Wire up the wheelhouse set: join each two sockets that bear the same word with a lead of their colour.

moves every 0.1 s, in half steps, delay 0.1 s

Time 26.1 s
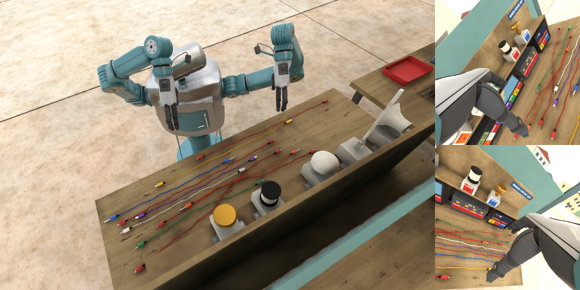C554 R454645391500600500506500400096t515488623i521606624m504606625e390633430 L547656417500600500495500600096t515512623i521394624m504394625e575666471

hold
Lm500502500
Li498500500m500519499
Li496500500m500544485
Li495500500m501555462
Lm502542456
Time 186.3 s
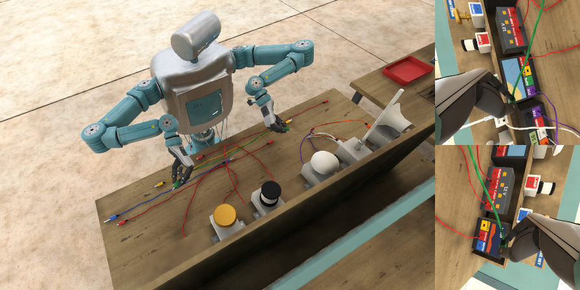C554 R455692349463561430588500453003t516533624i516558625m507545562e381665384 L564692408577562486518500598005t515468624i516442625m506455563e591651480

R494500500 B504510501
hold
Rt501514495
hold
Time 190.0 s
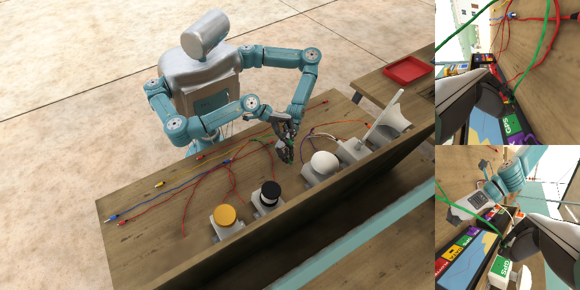C554 R561685382537564432588500548003t515533624i516557625m507545562e455663385 L569732386532571438589500546004t515467623i516442625m506455563e598670487

R519514467 L523514466495502497500t502486496i502514495e491502471
R508506485 L512506484t502488496i502511496
Lt501493498i501506498
R500500500 Lt501495499i501505499
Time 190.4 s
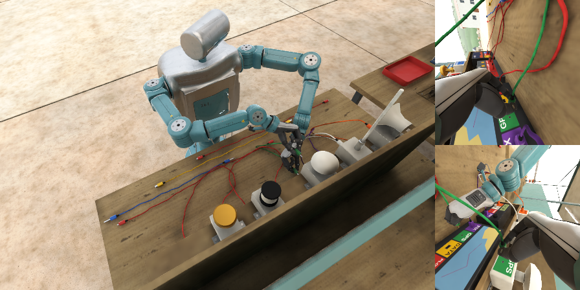C554 R565688376538564433587500550003t515533624i516557625m507545562e456664386 L573735380532569435589501545004t515467623i516443625m506455563e597670483

Lm500500501
hold
hold
hold
L498500501
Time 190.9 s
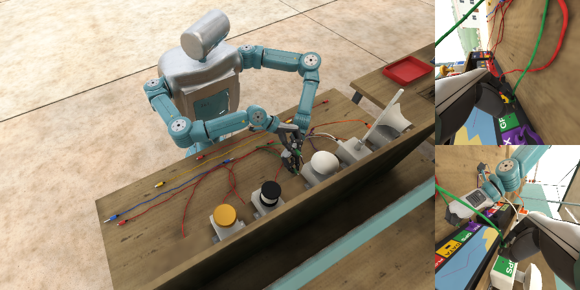C554 R565688376538563433587500550003t515533624i516557625m507545562e456664386 L573735380532569435589500545004t515468624i516442626m506455563e597670483

hold
hold
hold
R502500493 L503500495502500499500
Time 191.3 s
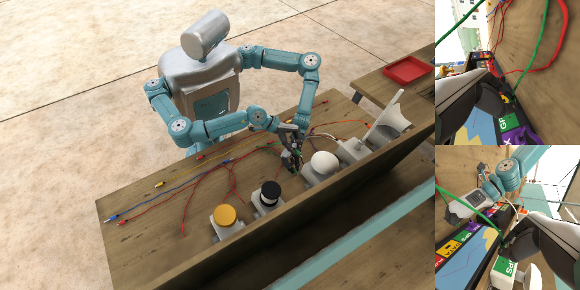C554 R565688376538563433587500550003t515533624i516557625m507545562e456664386 L573735380532569435589500545004t515468624i516442626m506455563e597670483

R508500485500502500500 L506498486e496508493
R514500477502506501500 L512498476502498501500e494520487
R517498472502508501500 L516500470502498501500
R516498470502506499500 L516502470502498501500
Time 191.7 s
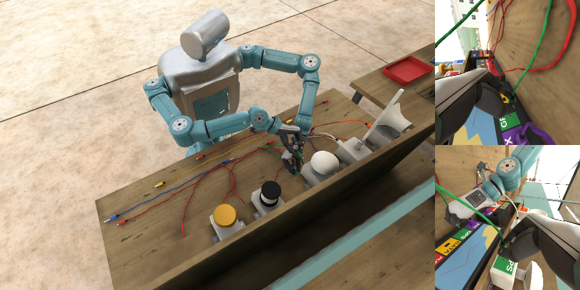C554 R567688373536564432588500547003t515533624i516557625m507545562e459664387 L575734377532570437589500546004t515468624i516442626m506455563e596673480

R513498475502504499500 L513500473
R510500478 L511498480
R509500483 L510498485500500500500
R507500488e506490505 L509500487
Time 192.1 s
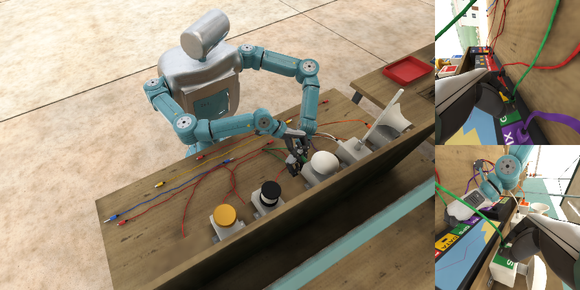C554 R570688368534565432589500545003t515533624i516557625m507545562e462664389 L577734372532571437589500546004t515468624i516442626m506455563e595676478

R503500491e505486503 L505500490
Re502490501 Lt500494498
Lt500492498i501508497
Lt500491497i501510496
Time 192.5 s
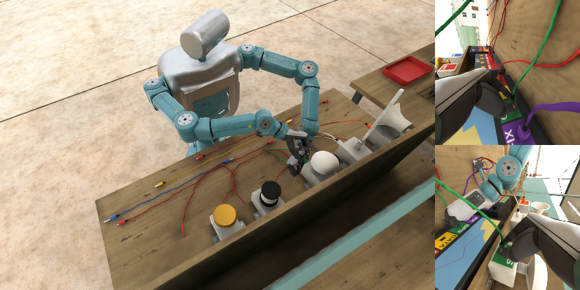C554 R571687367534565432589500545003t516533624i516557625m507545562e462662390 L578734371532571438589500546004t516468624i516442626m506455563e594677477

Lt500489497i501511496m500500499
Rt502519493i503484494m500500501 Lt500484495i502515494
R500502492498498501500t503529487i505474487 L503500497500502500500t502474490i505524489m500500501
R499502490498496501500t504532485i506471485 L505500496500506500500t503470486i506529485m500500501
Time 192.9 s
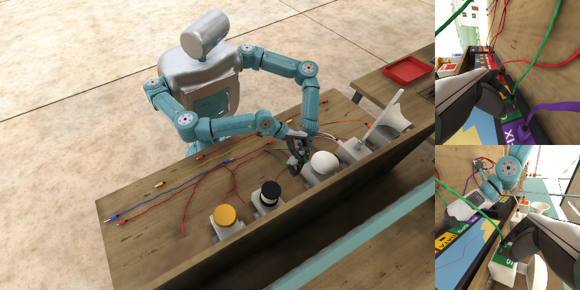C554 R571687367534565432589500545003t517533624i516557625m507545563e462662390 L578734371532571438589500546003t516467624i516443625m506455563e594677477

R500502487500496500500t503532485i506469484 L508500493t502469486i506530484
R502502487500496500500 L509500489500504500500m500500499
R504502484500496500500 L509500487499504498500
R503502482500496500500e502496501 L509500487499504498500
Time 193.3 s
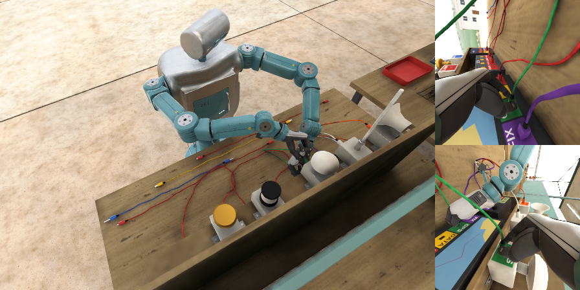C554 R571687366537565433587500548002t517534624i516557625m507545563e463663390 L579734370529572437591500542002t516466623i516443625m507455563e594680476

R503502480500496500500e502492501 L512498486498504501500
R503502476e505494503 L514500483498504501500
R505504474498498501500e507500504 L515500481498504499500
R504504472498496499500e504502501 L515500479498504499500
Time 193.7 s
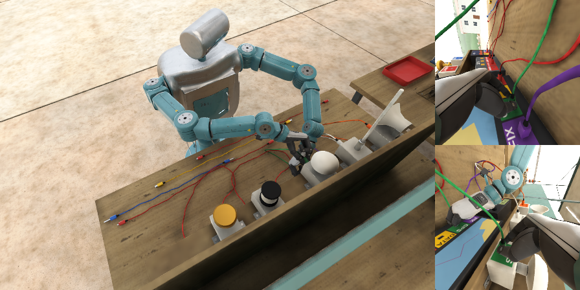C554 R571687365539565435586500551002t519535624i516557625m507545563e463661390 L579734369527572436592500539002t518465623i517443625m507455563e593682475

Ri507468483 L515500481
L512500486
R505506474
hold
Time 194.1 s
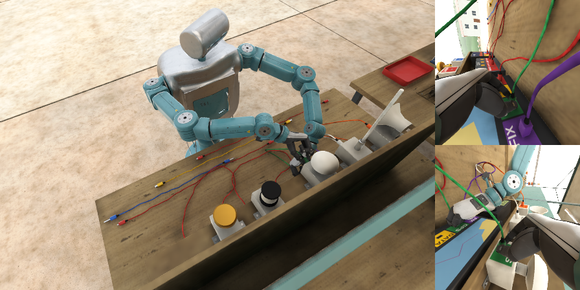C554 R571687365541565436585500553001t521535624i516557625m507545563e463662390 L580734368526572435593500537002t518465623i517442625m507455563e592683475

Lt499471487
R503506474
R503506474500502500500
R502506472500498500500
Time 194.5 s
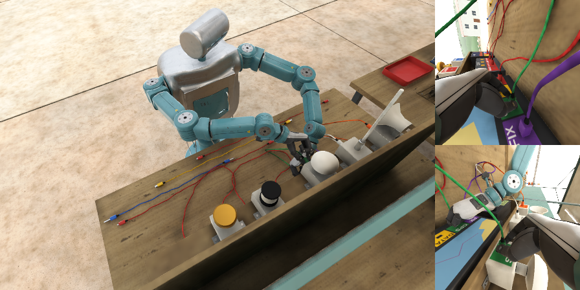C554 R572687365541565436584500554001t522535623i516557625m507545563e463662390 L580734368526572435593500537002t518465623i517442625m507455563e592683475

R500506471498494501500
R501508468498494501500
R502506472
R502506472
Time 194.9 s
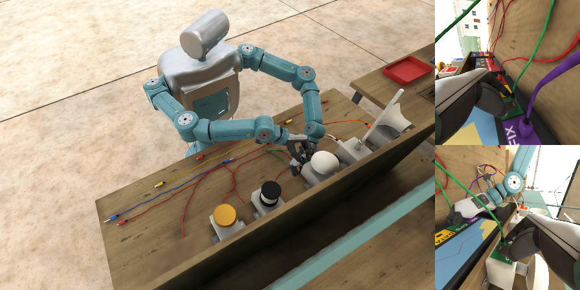C554 R572687364544565438582500558001t522535623i516557625m507545563e463663390 L580734368526572435593500537002t518465623i517442625m507455563e592683475

hold
R502508472498502499500
Lt498472487i506531484
hold
hold
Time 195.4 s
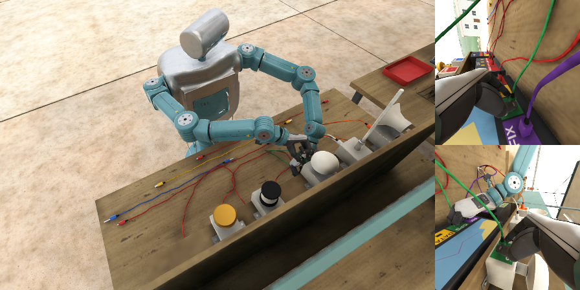C554 R572687364544565438581500558001t522535623i516557625m507545563e463663390 L580734368526572435593500537002t518465623i516442625m507455563e592683475

R503506480500512500500t498516494i503483493 L509500489499492498500t498485495i503517494
R503506489500522500500t500501500i500499500 L503500491499486498500t501500500i501500500
R504506493498524501500t500499500i500501500 L502502493499486498500t500501500i500499500
R503506495498518501500t500499500i500501500 L500502494498488501500t500501500i500499500
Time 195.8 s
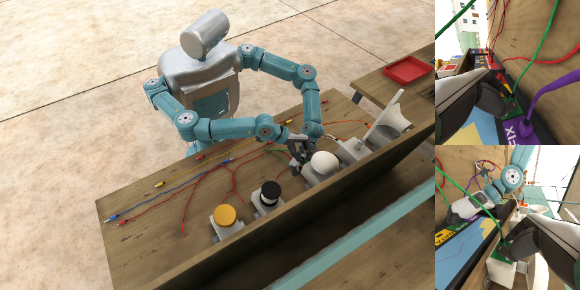C554 R572687363537565434587500549004t522534624i516559626m507545563e463661390 L580734368531571437590500543004t519467624i516440626m507455563e593680475

R502504499500510500500t500498499i500501499 L498502499t499502500i499499500
R499498502t500498500i500501500 L497498503500498500500t500502500i500498500
R496492507t497493500i500506499m500498503 L496492507t498505500i499494499m500501504
R490484515t495495501i499507500m500500504 L492482515e509472508
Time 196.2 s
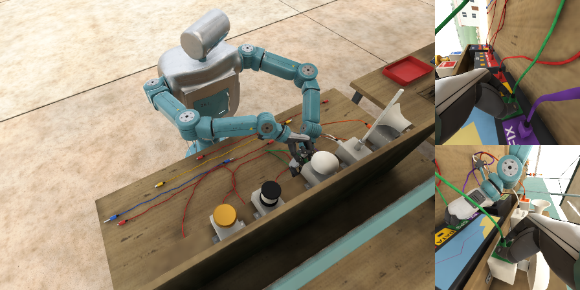C554 R571687364534565432589500545008t522531624i516562626m507545564e463660391 L579734368532571438589500546008t518470624i516438625m507455563e594678475

R482470532t495497501i500505500m500499507 L484464530t497503501i499496500m500501508
R474460547t496500500i500501500m500500504e476462490 L476450545
R466458560500502500500t497500500 L465442558
R460470570m500500502 L460440568500498500500m500500502
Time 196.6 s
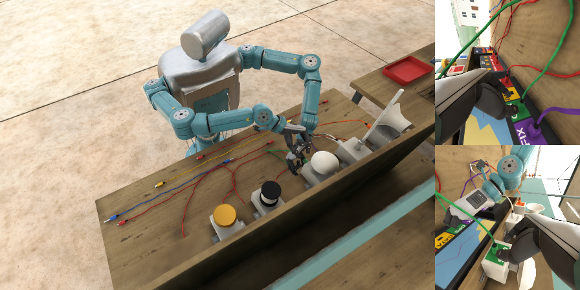C554 R566680373534565432589500545013t516528624i515567625m507544570e458653388 L574724377533571437589500546013t515473625i515434625m507457571e597666482

R458492575501502502500 L458444575m500500502
R457510580501504502500m499500502 L456448582501496502500m500500502
R457524586500506500500m499500502 L455452586500494500500m500500502
R457532586m500500502e488496495 L455452586502494499500
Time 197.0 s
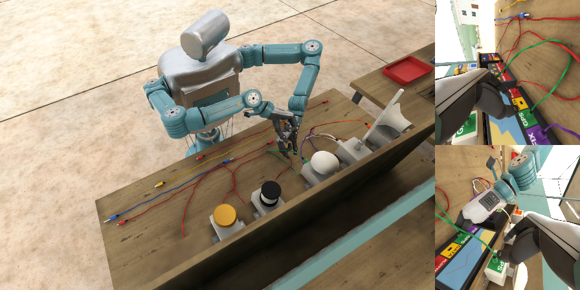C554 R557680390532564431591500542013t515527624i516566625m506544572e453650386 L565713394534571438587500549013t515473625i515434625m507457573e600661497

R452534577501504502500m500500502 L459456581502494499500
R448530563501506502500m500500502 L468462574500494500500
R438524537502508501500 L485470561500494500500
R427518507501508502500 L501480546502492499500
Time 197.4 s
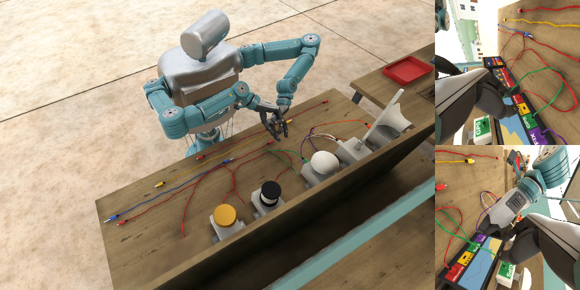C554 R545687403529565430592500538013t515527624i516566625m506544574e450651385 L558704410537570439585500552013t515473625i515434625m507457574e601661510

R417508479500510500500 L517488530502490499500
R409504460500512500500e419498474 L529494521500490500500
R407500453501512502500e410494479 L534498517500490500500
R405500449501510502500e399498482 L536500516500488500500
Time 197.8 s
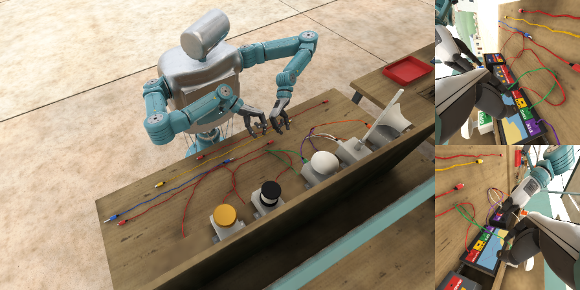C554 R526688396524564427595500531013t515527624i516566625m506544574e434651380 L564703415542570443581499558013t515473625i515434625m507457574e600662517

R406502444501510502500e396508487 L536500516499488498500
R407502440501512502500e396510495 L536500516501488498500
R412500436500512500500e392512503 L536498516501488498500
R413498432498512501500e391512512 L536496516500490500500
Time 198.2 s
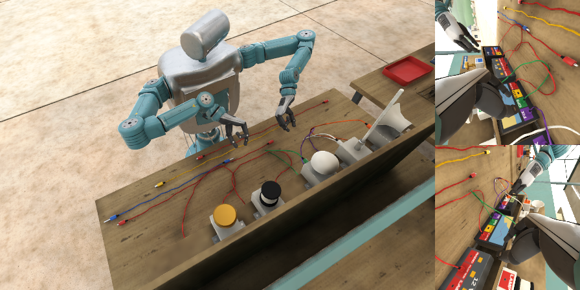C554 R507688383518565426597500524013t515527624i516566625m506544574e411653378 L572703419547570447576498565013t515473625i515434625m507457574e599665524

R413500432498512501500e393516519 L534498517500490500500
R414500434501512502500e397518526 L534500517499488498500
R412500436501512502500e400520534 L534500517499488498500
R410498441500510500500e402520544 L535498519499488498500
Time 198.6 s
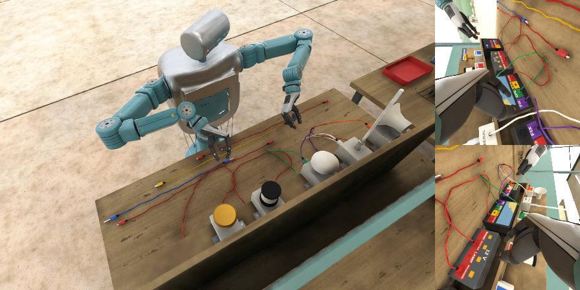C554 R488688369512564424599500516013t515527624i516566625m506544574e388657383 L579702423552570450570498571013t515473625i515434625m507457574e598666530

R407500446500510500500e409520550 L535498521499488498500
R404502449500512500500 L535498519500490500500
R401500456498512501500 L535498519500490500500
R397500464498512501500 L533498519499488498500
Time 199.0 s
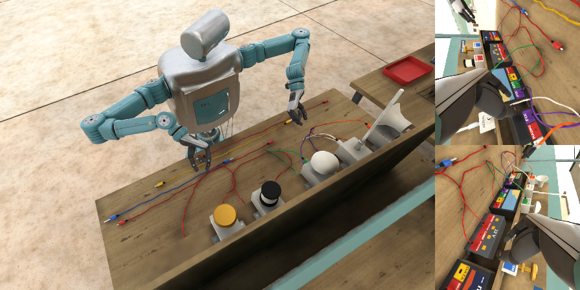C554 R467688358506564424600500508013t515527624i516566625m506544574e369662395 L587702427556569454565498576013t515473625i515434625m507457574e596668536

R396500473501512502500 L532500518499488498500
R401500477501510502500 L532500516500490500500
R428500482500508500500 L525500513502492499500
R454500486 L515500508
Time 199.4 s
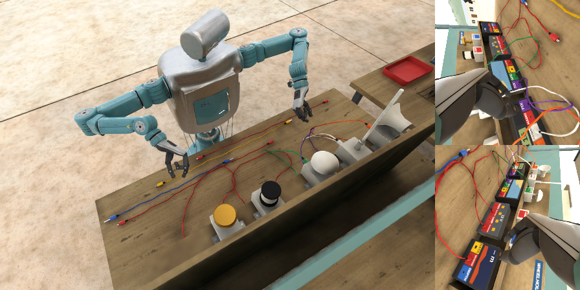C554 R447688353501564423600500501013t515527624i516566625m506544574e356667410 L593702431559569458559498581013t515473625i515434625m507457574e594670539

R479500492 L507500502500498500500
R493500498
hold
L500500500
B499499500
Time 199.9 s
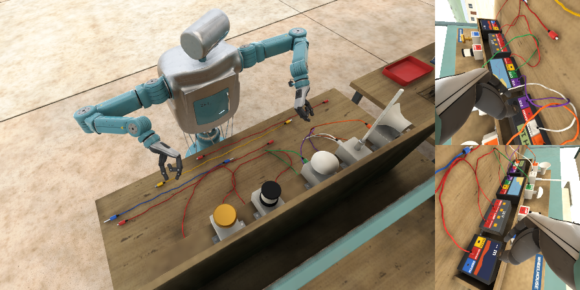C554 R444688352500564423600500500013t515527624i516566625m506544574e354668412 L594702431560569459558498581013t515473625i515434625m507457574e594670540

B491498500
B477496500
B462494499
B452492499
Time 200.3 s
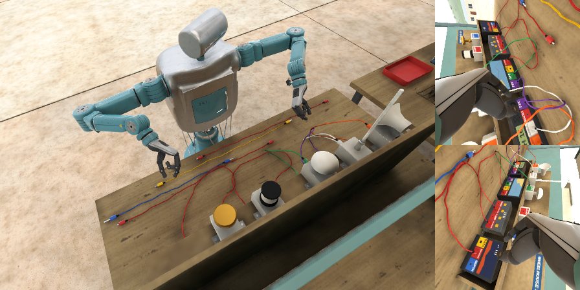C554 R439688359500564423600501500013t515527624i516566625m506544574e349668419 L589702438560569459558498581013t515473625i515434625m507457574e589670547

B447491499
L500500500 B447491499
B453492499
B465494500
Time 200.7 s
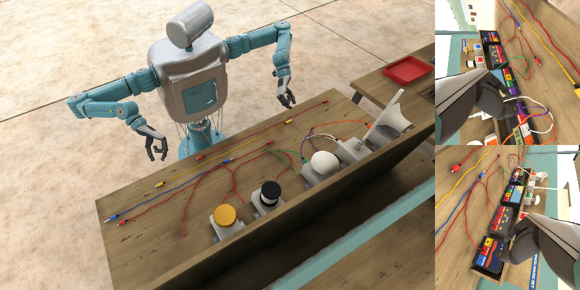C554 R424688378500564423600500500013t515527624i516566625m506544574e335668438 L574701457560569459558498581013t515473625i515434625m507457574e575670565

B481497500
hold
hold
hold
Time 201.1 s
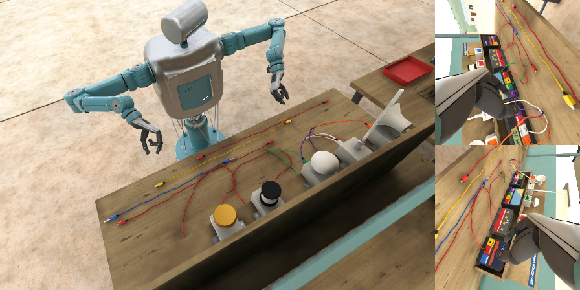C554 R421688381500564423600500500013t515527624i516566625m506544574e332668442 L571702460560569459558498581013t515473625i515434625m507457574e572670569

hold
hold
hold
R501506496500506500500 L501504498500494500500i500499500
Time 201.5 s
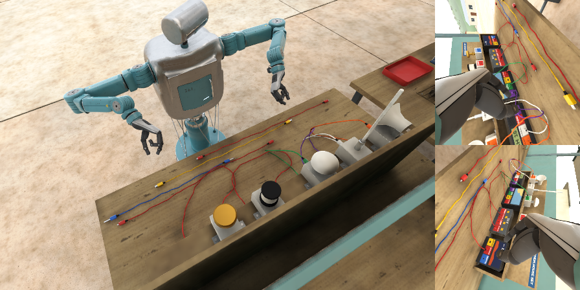C554 R421688381500564423600500500013t515527624i516566625m506544574e332668442 L571702460560569459558498581013t515473625i515434625m507457574e572670568

R502512493500512500500 L503508497499488498500
R504524486500520500500 L508514493499478498500
R506532477500528500500 L511518488499470498500
R507538475498534501500 L512520486499466496500
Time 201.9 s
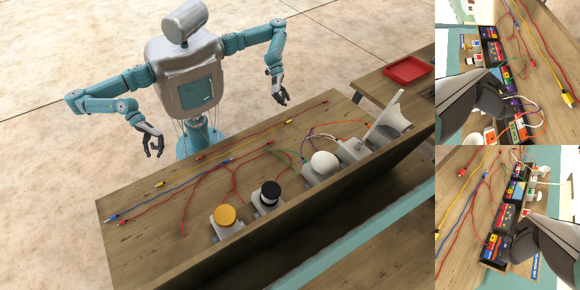C554 R422692379489564424599500486013t515527624i516566625m506544574e335667437 L573704459566568468546498589014t515473625i515433626m507457574e574669564

R506538477499536502500 L512520486499464496500
R501538483498538501500 L512520490499462496500
R498540488498538501500 L511522495499462496500
R496540493498536501500 L508522500499462496500
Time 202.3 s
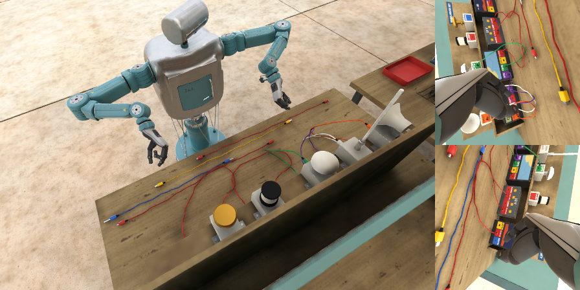C554 R421701375468563429592501460013t515527624i516566625m506544574e343667428 L576709458574566487520497598014t515473625i515433626m507457574e577667552

R494540495500536500500 L507522502499462496500
R491542498500536500500 L505522503499462496500e508492437
R490544501498536501500e544506464 L506524505499462496500
R490546501498536501500 L507524504499462496500
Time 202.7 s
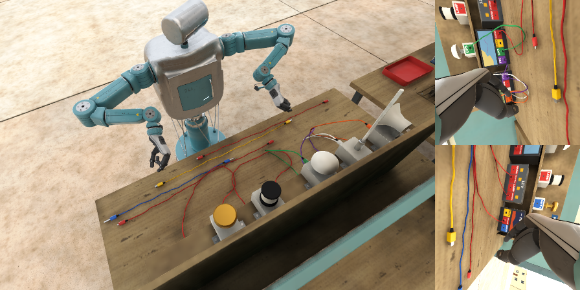C554 R419710375451563440578501437013t515527624i516566625m506544574e351669420 L578713459577564507492498600014t515473625i515433626m507457574e579666539

R491546498498536501500 L507530504499464498500
R493554496501534502500 L507540502499466496500
R494562493500532500500 L508552500499468496500
R496572493500530500500 L510564499499470498500
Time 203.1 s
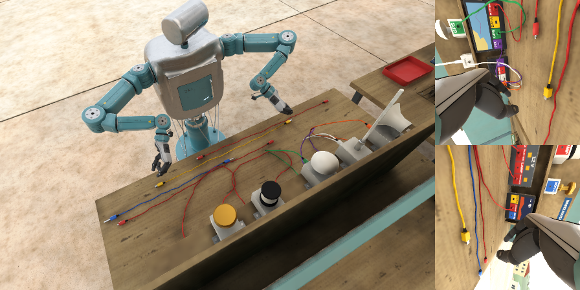C554 R417721374437562454559500420013t515527624i516566625m506544574e361673414 L579722460574562526467499594014t515473625i515433626m507457574e578669526

R498574492498526501500 L508568500499474498500
R498558494498518501500 L506556498499482498500e488524460
R499538496500510500500 L504538499499488498500
R499518498 L502518499
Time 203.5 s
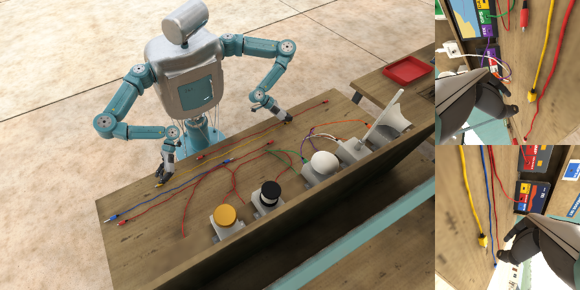C554 R416733373431562463547500412013t515527624i516566625m506544574e369680411 L581733460570561537453500588014t515473625i515433626m507457574e576674518

hold
R502500499500500500500
hold
hold
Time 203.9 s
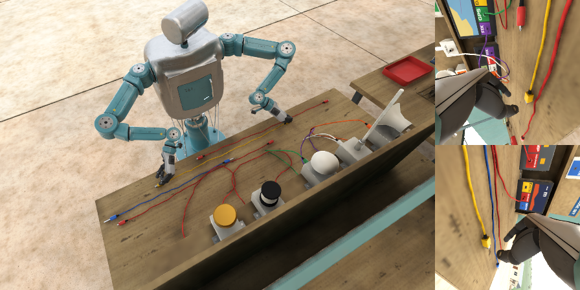C554 R416734373430562463547500412013t515527624i516566625m506544574e369680411 L581734461570561537453500588014t515473625i515433626m507457574e576675518

hold
hold
L502500499
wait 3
R498510501 L500510500
R498522501 L500520500
R500532500 L500532500
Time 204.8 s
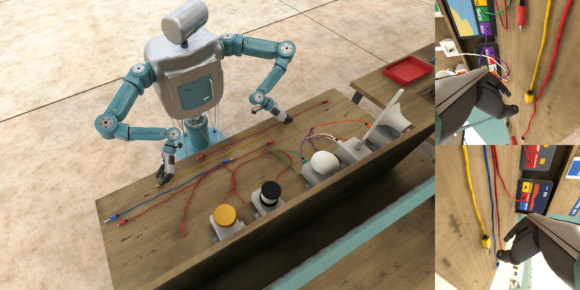C554 R416735373430562463547500412013t515527624i516566625m506544574e369681411 L581735460570561537453500588014t515473625i515433626m507457574e576676517

R502536499 L500536500
R500536500 L501536502
R498530501 L501530502
R501522502 L500522500501500502500
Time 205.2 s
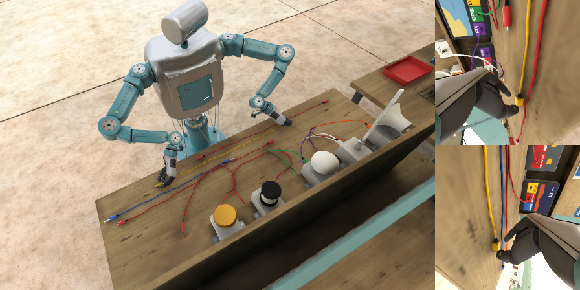C554 R416743373430561463547500411013t515527624i516566625m506544574e370685411 L581743461570561537453500588014t515473625i515433626m507457574e575680516

R502514499 L499514498
R500508500 L500508500
hold
R500500500
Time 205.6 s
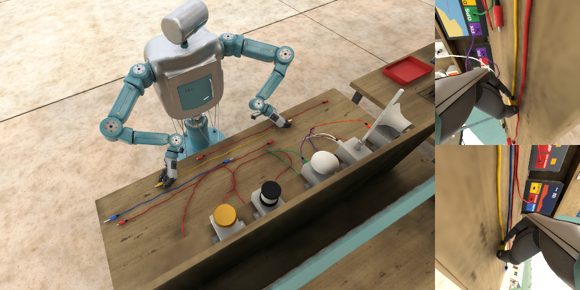C554 R416745373430562463547500412013t515527624i516566625m506544574e371686412 L581745461569562537453500588013t514473625i515433626m507457574e575680516

Rt500502500i500498500e503492497 Lt501496500i500503500
Rt500504500i500496500 Lt501494500i500505500
Rt500504500i500496500 Li500506500
Rt500504500i500496500 Lt501494500i500506500
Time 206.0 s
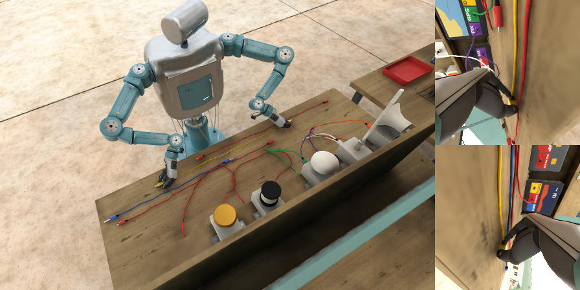C554 R416745373430562463547500412009t515530624i516564625m506544574e371685411 L581745461569562537453500588009t514470625i515436626m507457574e575680516

Rt500504500i500496500 Lt502494500i501506500
Ri500495500 Lt502494500i501506500
Rt499504500i500495500 Lt502495499i501504499
Rt500502499i500497499 Lt502488497i501511497m500500499
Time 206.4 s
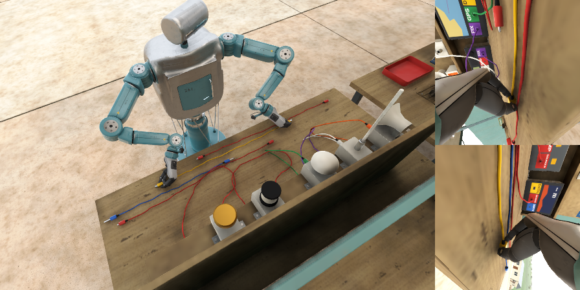C554 R416745373430562463547500412004t515533624i516560626m506544574e371685411 L581745461569562537453500588004t513468625i516441626m507457574e575680516

Rt501509497i502492497m500500498 Lt503481494i503517494m500500497
Rt502514495i503487494m500500497 Lt503480493i503518493
Rt501515495i502486495 Li503518493m500500497
Ri502486495m500500497 Lm500500497
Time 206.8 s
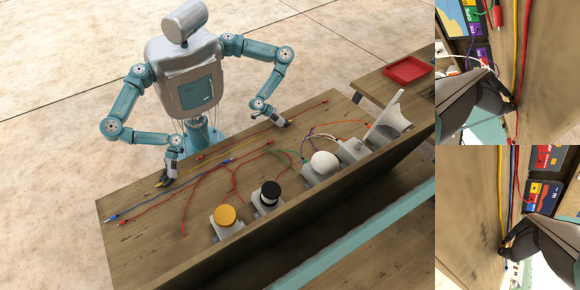C554 R416745373430562463547500412002t515534624i517559625m506544572e371685411 L581745461569562537453500588002t513466625i516442626m507457571e575680516

Rm500500497 Lm500500497
Rt502514495m500500497 Lm500500497
Rm500500497
Lm500500497
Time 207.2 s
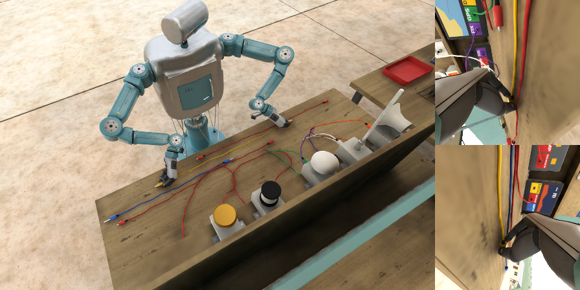C554 R416745373430562463547500412002t515534624i517559625m506544569e371685411 L581745461569562537453500588002t513466625i516442626m507457568e575680516

Rm500500497
Lm500500497
R502500499t502514496m500500497
hold
Lm500499499
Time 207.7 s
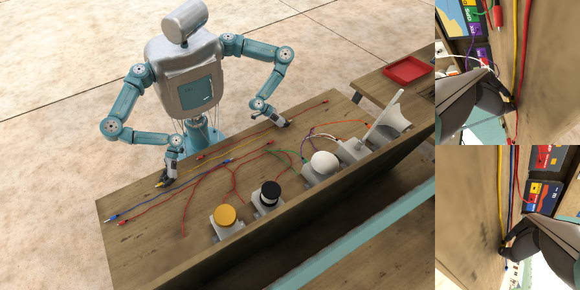C554 R416745373430562463547500412002t515534624i517559625m506544564e372685411 L581745461569562537453500588002t513466625i516442626m507456564e575680516

Rm500501498
hold
R500494500 L500494500
R500484500 L500484500
R500468500500498500500 L500468500500504500500e504478507
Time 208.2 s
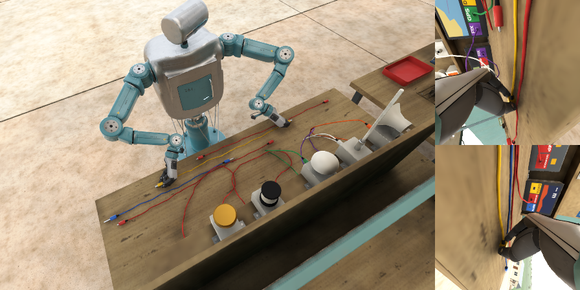C554 R416744373430562463547500412003t515534624i517559625m506545563e371684411 L581744461569562537453499588002t513466625i516442626m507455563e575680516

R501450502500494500500 L498450501499508498500
R503444503500488500500 L496444501499514498500
R503448503501482502500 L494450502500522500500
R506454505500478500500 L494456502500528500500
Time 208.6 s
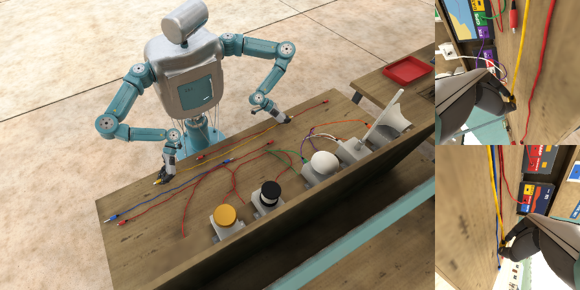C554 R417734374433562459552500415003t515534624i517559625m506545563e366679412 L580735461572561531460500592002t513466625i516442626m507455563e577674522

R504458505500476500500 L492462502500532500500
R504462505500474500500 L492466502500536500500
R506464505500474500500 L492466500500536500500
R506466505500474500500 L494466500500536500500
